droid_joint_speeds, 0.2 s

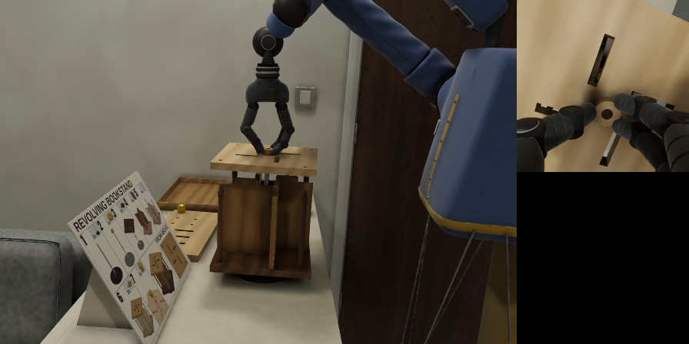R joints 128 2 -108 102 -67 36 -9, 624 178 350, -3 -3 -100, -95 -32 4, 18, tips 0 -19 176, 15 21 177, -15 21 178. Torso joints 654. Base. Camera 460 1403 581, 14 -96 -24, -99 -16 4

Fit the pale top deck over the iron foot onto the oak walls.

[0.00, 0.00, 0.00, 0.00, 0.01, -0.01, -0.02, 0.98, 0.000, 0.000, 0.000, 0.000, 0.000, 0.000, 0.000, 0.000, 0.000, 0.000, 0.000, 0.000, 0.00]
